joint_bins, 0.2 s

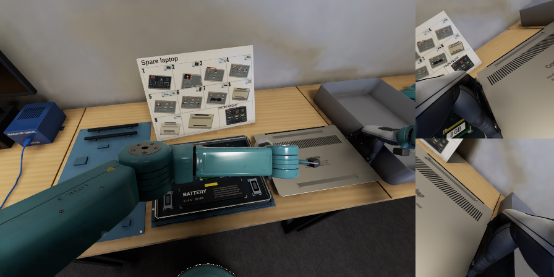R joints 44 61 -29 65 82 -52 -26, 566 -522 25, -1 4 -100, 98 19 0, 67, tips 12 -9 124, 13 102 125, 6 43 75. L joints 72 -17 -90 68 22 -84 105, 497 -178 25, 4 -19 -98, -98 -22 0, 66, tips 10 9 124, 13 -102 125, 6 -43 74. Torso joints 225. Base. Camera 180 3 529, 63 3 -77, 4 -100 0

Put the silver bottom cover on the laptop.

125 135 128 148 123 126 147 174 129 128 128 129 128 128 128 128 128 135 139 128 150 135 117 132 171 129 128 128 128 128 128 128 128 128 128 128 128 128
